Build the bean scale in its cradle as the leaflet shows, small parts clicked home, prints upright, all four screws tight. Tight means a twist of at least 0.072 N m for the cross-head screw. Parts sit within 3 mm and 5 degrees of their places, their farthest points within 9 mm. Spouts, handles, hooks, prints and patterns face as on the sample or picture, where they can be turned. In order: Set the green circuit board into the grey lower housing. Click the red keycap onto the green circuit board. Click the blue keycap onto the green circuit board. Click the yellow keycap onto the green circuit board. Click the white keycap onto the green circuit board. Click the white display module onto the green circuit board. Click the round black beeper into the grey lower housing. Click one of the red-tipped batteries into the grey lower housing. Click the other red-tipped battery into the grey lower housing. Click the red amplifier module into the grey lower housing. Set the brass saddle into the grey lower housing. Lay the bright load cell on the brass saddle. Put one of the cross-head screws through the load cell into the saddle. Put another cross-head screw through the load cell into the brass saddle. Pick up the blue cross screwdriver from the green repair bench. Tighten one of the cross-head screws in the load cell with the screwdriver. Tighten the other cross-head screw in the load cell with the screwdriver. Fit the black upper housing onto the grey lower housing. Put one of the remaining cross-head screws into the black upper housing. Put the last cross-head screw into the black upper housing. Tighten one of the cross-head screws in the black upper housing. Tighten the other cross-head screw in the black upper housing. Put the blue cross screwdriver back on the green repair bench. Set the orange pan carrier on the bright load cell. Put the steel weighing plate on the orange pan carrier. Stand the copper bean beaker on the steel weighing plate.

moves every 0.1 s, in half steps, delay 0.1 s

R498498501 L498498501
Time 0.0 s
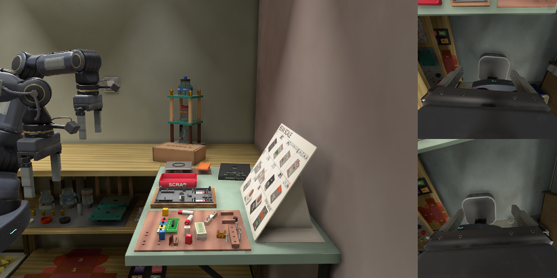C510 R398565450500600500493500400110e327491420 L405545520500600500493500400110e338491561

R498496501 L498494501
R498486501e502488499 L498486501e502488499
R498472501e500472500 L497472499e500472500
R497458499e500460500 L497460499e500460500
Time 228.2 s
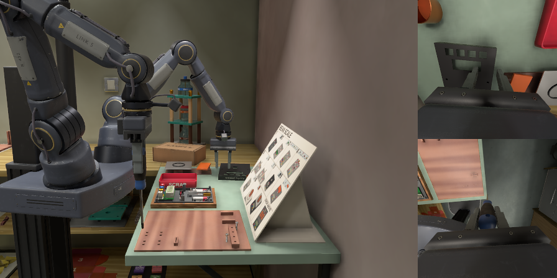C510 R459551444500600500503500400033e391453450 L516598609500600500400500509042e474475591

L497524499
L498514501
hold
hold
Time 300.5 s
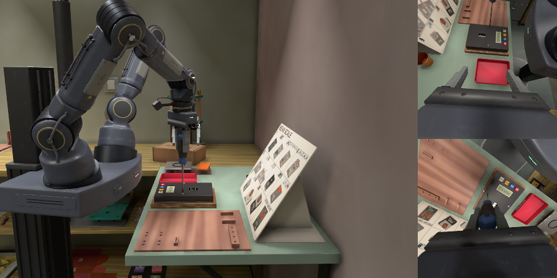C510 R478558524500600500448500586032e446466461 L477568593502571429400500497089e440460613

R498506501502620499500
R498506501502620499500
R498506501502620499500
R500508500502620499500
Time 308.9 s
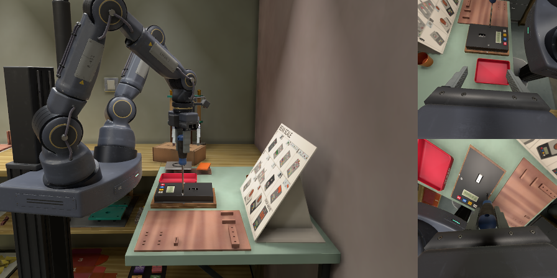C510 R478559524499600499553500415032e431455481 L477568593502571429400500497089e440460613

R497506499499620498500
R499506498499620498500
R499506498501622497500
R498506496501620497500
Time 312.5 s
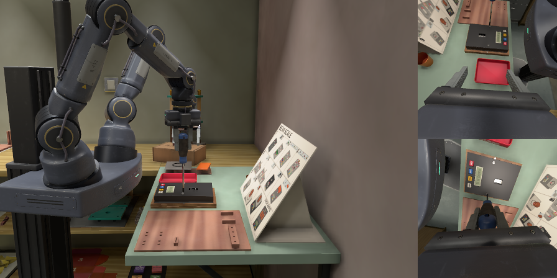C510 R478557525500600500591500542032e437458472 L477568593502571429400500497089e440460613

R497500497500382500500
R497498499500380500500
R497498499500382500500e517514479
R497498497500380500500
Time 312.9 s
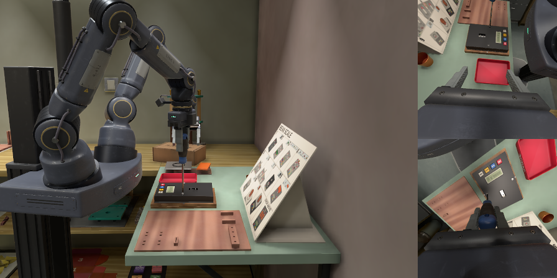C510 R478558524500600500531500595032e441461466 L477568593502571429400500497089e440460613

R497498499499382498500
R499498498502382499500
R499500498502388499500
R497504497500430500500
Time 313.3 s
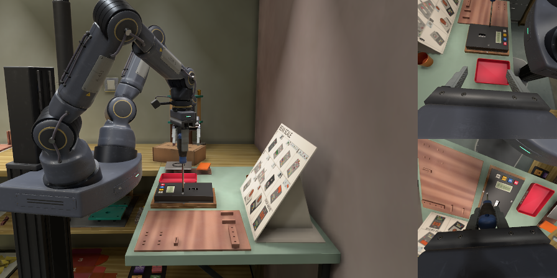C510 R478557524500600500449500586032e445465462 L477568593502571429400500497089e440460613

R495506498
R497508499500496500500
R497508499
R497506499
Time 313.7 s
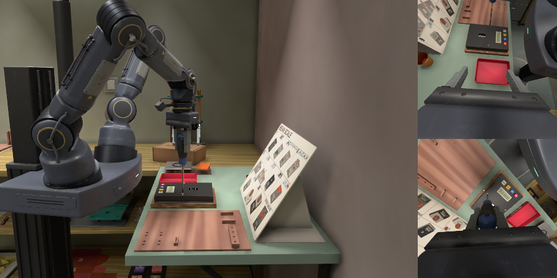C510 R478559524500600500425500566032e447467460 L477568593502571429400500497089e440460613

hold
hold
R497506499500546500500
R497506499500592500500
R497506499502616499500
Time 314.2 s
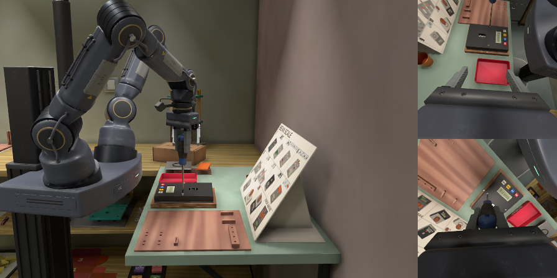C510 R478559524500600500432500573032e447466461 L477568593502571429400500497089e440460613

R497506499502620499500
R497506499502620499500
R498506501502620499500
R498506501502620499500
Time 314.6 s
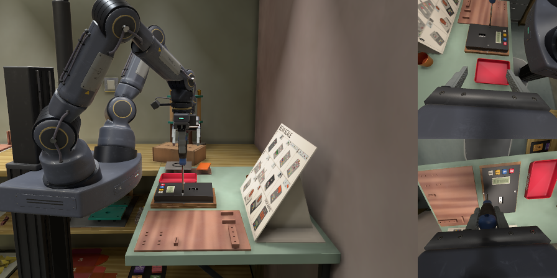C510 R478559524501600500508500600032e442462466 L477568593502571429400500497089e440460613

R498506501502618499500
R500506500502620499500
R500506500502620499500
R499506498502622499500
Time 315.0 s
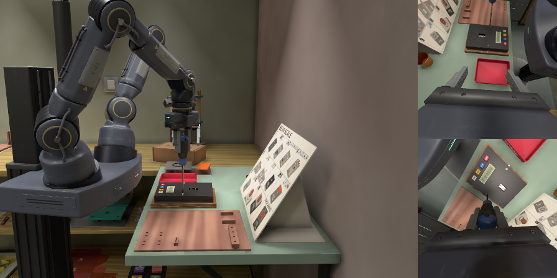C510 R478559524500600499579500562032e438459471 L477568593502571429400500497089e440460613

R499506498501622497500
R497506499501620497500
R499506498501620497500e478488534
R499506498501618497500
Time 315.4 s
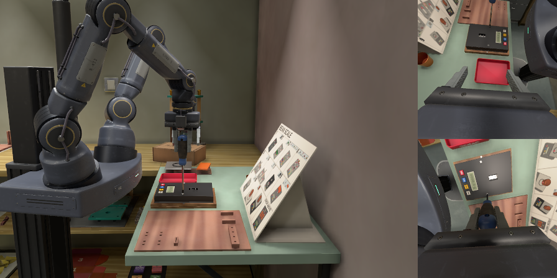C510 R478559524500600499598500482032e435457477 L477568593502571429400500497089e440460613

R499506498501620497500
R499506498501620497500
R499506498501620497500
R499506498501622497500
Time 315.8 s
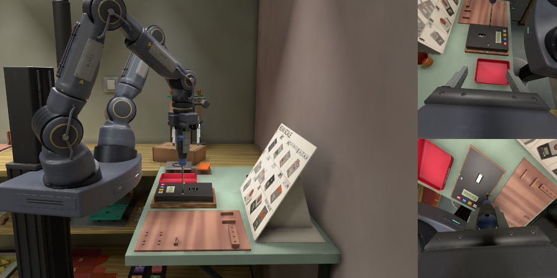C510 R478559524499600499553500415032e431455483 L477568593502571429400500497089e440460613

R499506498501620497500
R499506498501620497500
R499506498499622498500
R499506498499622498500
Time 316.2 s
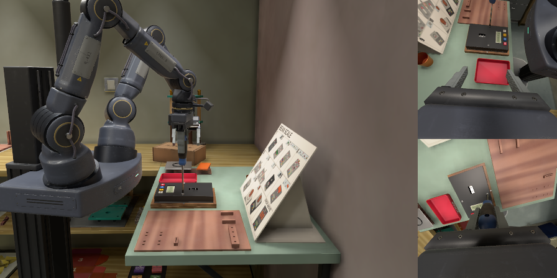C510 R478559524499600500473500404032e427454489 L477568593502571429400500497089e440460613

R498506496501620497500
R497506497501622497500e473502544
R497506497499622498500
R497506499500622500500
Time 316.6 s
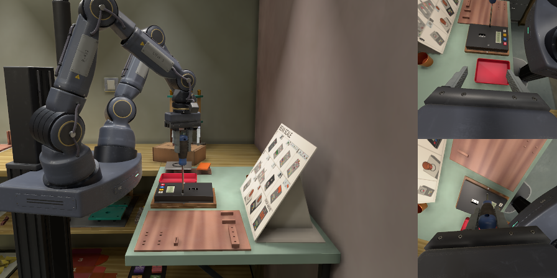C510 R478559524499600501410500456032e422454496 L477568593502571429400500497089e440460613

R497506499500620500500
R497506499500620500500
R497504499500614500500
R497496497500576500500
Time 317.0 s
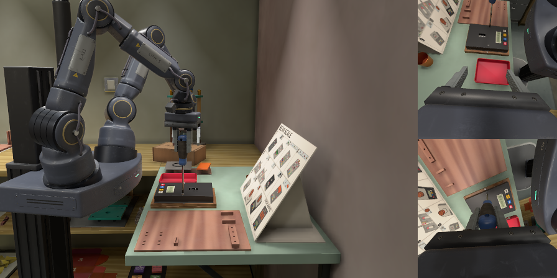C510 R478559524499600500407499537032e417455506 L477568593502571429400500497089e440460613

R497490497501524497500
R497488497502460499500
R497492499500412500500
R499496498500390500500
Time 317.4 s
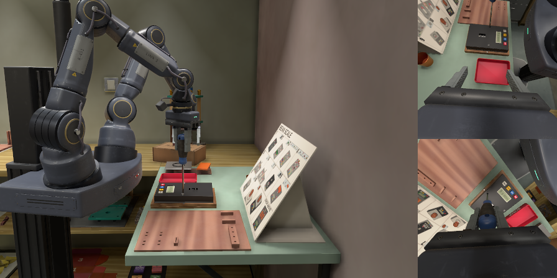C510 R478558524500600501417500555032e415455507 L477567593502571429400500497089e440460613

R499498498500384500500
R497498499500382500500
R497500499500384500500
R499500498502384499500
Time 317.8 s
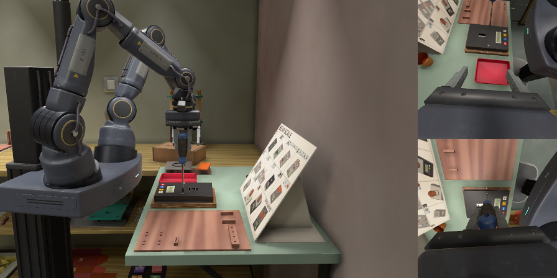C510 R478558524499600500401499488032e420453498 L477567593502571429400500497089e440460613

R499498498502382499500
R497498499500382500500
R497498499500382500500
R499498498500382500500
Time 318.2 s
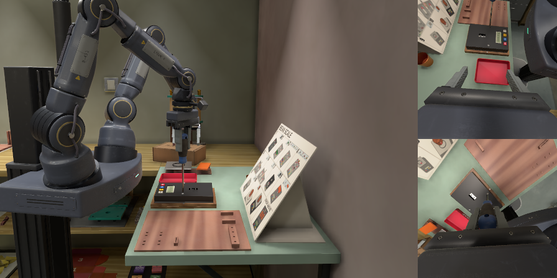C510 R478558524500600500442500419032e424453490 L477567593502571429400500497089e440460613

R499498498500382500500
R497500499500384500500e516504478
R497500499500382500500
R496498500500384500500
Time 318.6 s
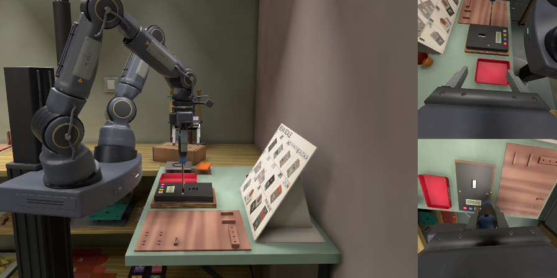C510 R479558524500600500532500405032e429454484 L477567593502571429400500497089e440460613

R497498499500382500500
R497498499500384500500
R497498499502384499500
R497498499502380499500
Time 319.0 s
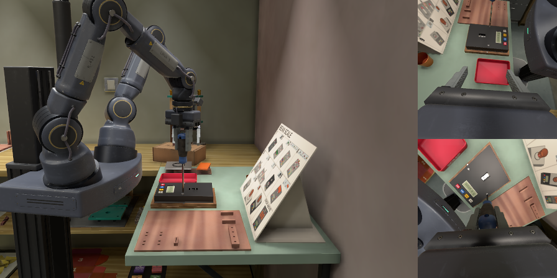C510 R478558524500600499587500450032e432456479 L477568593502571429400500497089e440460613

R497500497500382500500
R497500497499382498500
R497498499500384500500
R497498499500382500500
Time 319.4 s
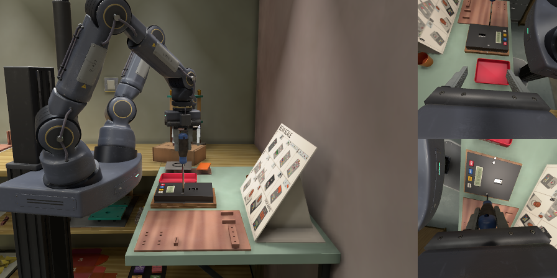C510 R478558524501600500591500542032e436458473 L477568593502571429400500497089e440460613

R497498499500382500500
R497500497500382500500
R497498497500384500500e516514478
R497498497500382500500
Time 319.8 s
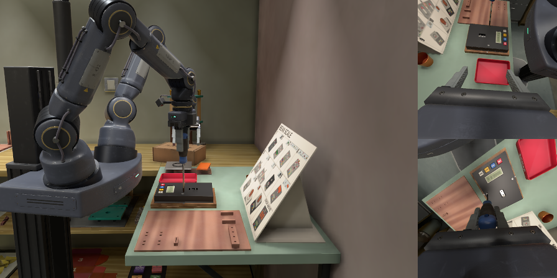C510 R478558525500600500530500595032e440461467 L477568593502571429400500497089e440460613

R497498499502380499500
R497500499502380499500
R497500497500390500500
R497502497500428500500
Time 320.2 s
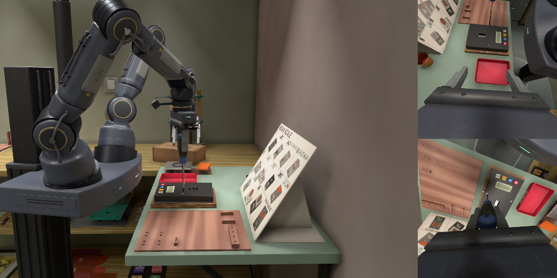C510 R478558524500600501449500586032e444464462 L477568593502571429400500497089e440460613

R499506498
R499510498
R497510499
hold
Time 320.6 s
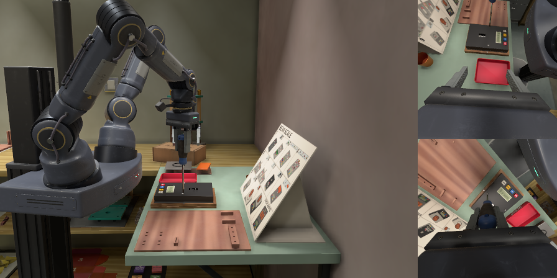C510 R478559524500600500425500566032e447467460 L477567593502571429400500497089e440460613

hold
R499504498502500499500
hold
R500504500502508499500
R498504501502546499500
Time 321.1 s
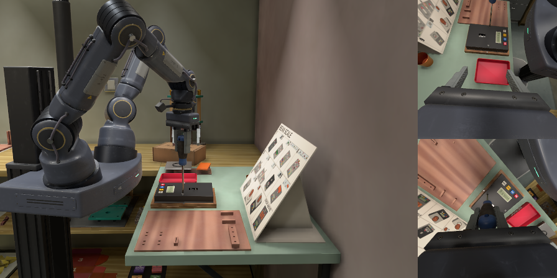C510 R478559524500600500425500566032e447467460 L477568593502571429400500497089e440460613

R498504501501586497500
R498504501501610497500
R498504501501616497500
R500504500502616499500
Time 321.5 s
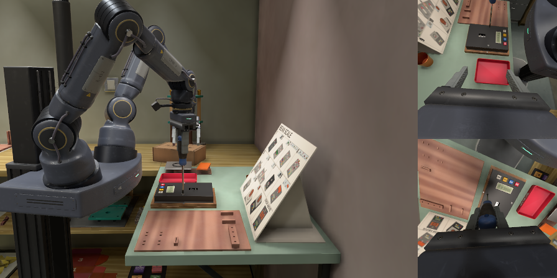C510 R478559524500600500456500590032e444464464 L477568593502571429400500497089e440460613

R499504498501616497500
R499504498501618497500
R499504498501618497500
R500504500499618498500e478484534
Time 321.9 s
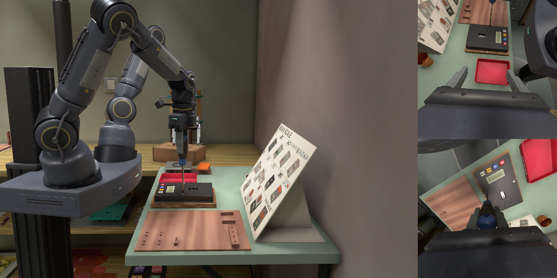C510 R478559524500600500544500590032e440461468 L477568593502571429400500497089e440460613

R500504500499618498500
R499504498499618498500
R499504498501616497500
R499504498501616497500
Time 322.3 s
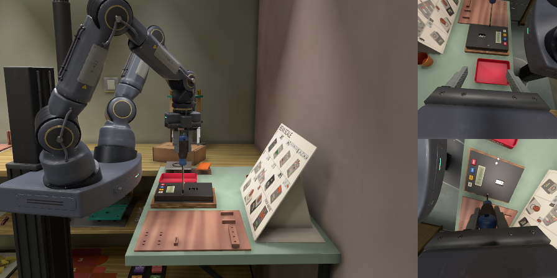C510 R478559525499600500596501529032e436458474 L477568593502571429400500497089e440460613

R499504498499618498500
R499504498499618498500
R498504496499616498500
R498504496499618498500
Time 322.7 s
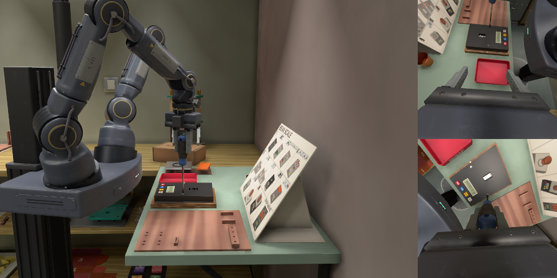C510 R478559525499600499587500451032e433456480 L477568593502571429400500497089e440460613

R497504497499618498500
R497504497499618498500e477492538
R497504497500618500500
R497504497500618500500
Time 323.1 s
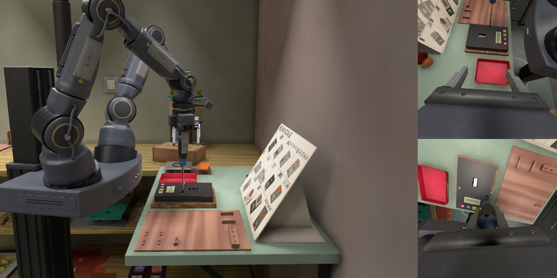C510 R478559524499600500534500406032e429454486 L477568593502571429400500497089e440460613

R497504497500618500500
R497504497500616500500
R497504497500616500500
R496504500500616500500
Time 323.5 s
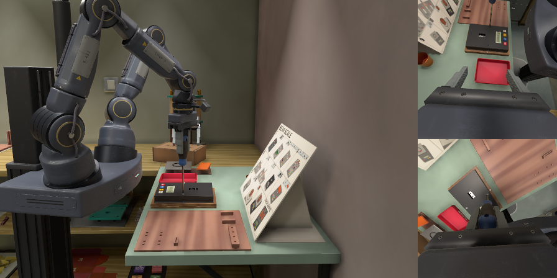C510 R479559524499600500445500416032e425454493 L477568593502571429400500497089e440460613

R496504500499616498500
R496504500501618497500
R497504497502616499500
R497504499502618499500e474510551
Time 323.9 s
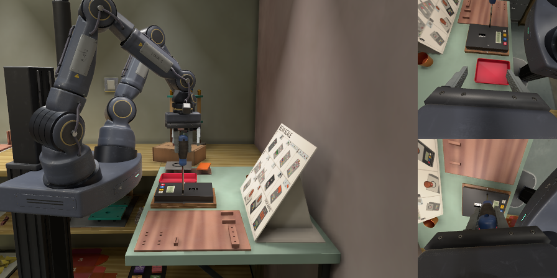C510 R478559524500600500402499481032e420454500 L477568593502571429400500497089e440460613

R497502499502610499500
R496496502499572498500
R497488499502524499500
R497486499502464499500
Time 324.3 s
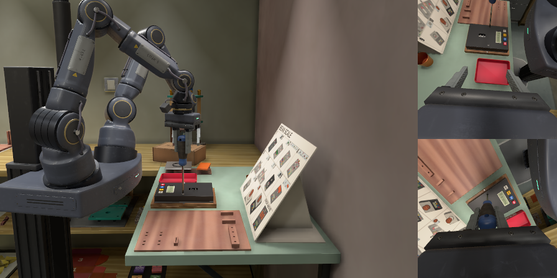C510 R478559524500600500413500549032e416456509 L477568593502571429400500497089e440460613

R498492496502418499500
R499498498500394500500
R499498498500392500500
R497498499500390500500
